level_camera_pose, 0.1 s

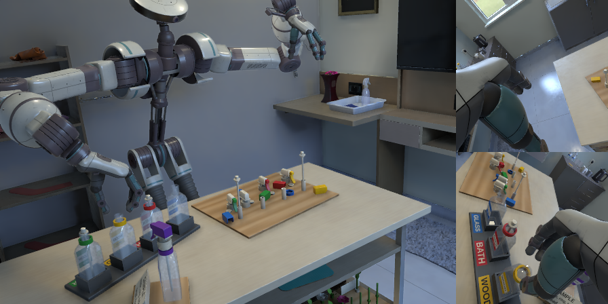R -346 465 1044, -2 100 0, 97 2 23, 42, tips 21 26 154, 34 88 155, 9 88 154. L 300 188 1769, 0 100 0, -68 0 73, 119, tips 21 14 152, 30 -130 154, 6 -130 154. Base. Camera 656, -3 31 95, 100 9 0
R413616511498600500597502523042t500500500i500500500m500500500 L575547692500600500432500573119t500500500i500500500m500500500 B500500500

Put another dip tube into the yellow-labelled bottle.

R419614515498600500598502522043t500499500i500501500m500501500
